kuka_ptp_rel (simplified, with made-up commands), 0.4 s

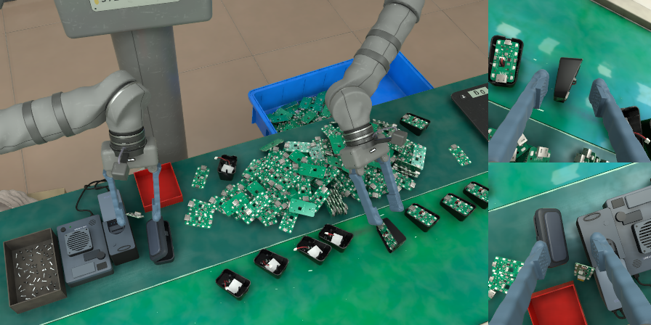R joints 65 29 -87 125 86 -125 -44, 452 -72 105, 41 -7 -91, -4 -100 6, 52. L joints 53 76 -89 117 22 -62 -58, 540 440 66, 75 20 -63, 36 -92 13, 52. Camera 940 1 940, -55 16 -82, 24 97 3

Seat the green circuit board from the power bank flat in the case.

R: PTP_REL {A1 3.87, A2 -5.00, A3 -2.89, A4 -5.31, A5 6.82, A6 -4.74, A7 4.63}
L: PTP_REL {A1 1.92, A2 4.28, A3 1.84, A4 7.14, A5 3.43, A6 -0.12, A7 -4.86}
L: GRIP(92.4)
